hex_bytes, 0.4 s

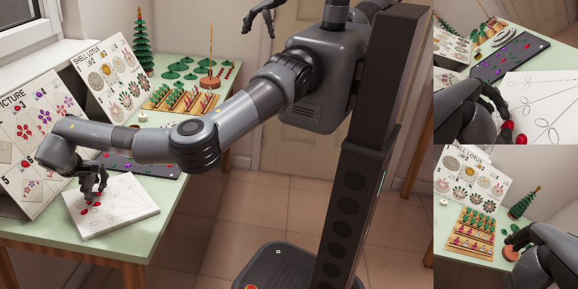R 170 359 1471, 0 100 -1, -83 0 55, 96, tips 17 -13 122, 29 106 123, 6 107 125, -18 107 121. L -313 660 843, 7 100 0, -14 1 -99, 5, tips 17 -30 108, 25 -58 109, 6 -45 65, -13 -42 58. Camera 1455, 1 50 86, 100 -3 0

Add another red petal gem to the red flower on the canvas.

8008008008008008000008008008008008008008008008008008008008599D98017DB805AB9FE8800800800800800800800800800800800800
